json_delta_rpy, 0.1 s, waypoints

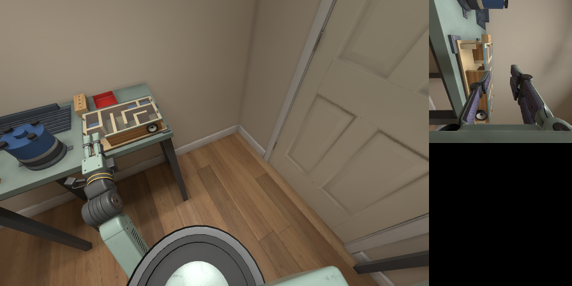R 692 283 109, 97 26 1, -1 0 100, 40. Base. Head -14 49. Camera 232 -19 542, 64 -16 -75, -24 -97 0

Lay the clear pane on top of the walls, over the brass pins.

{"done": true}
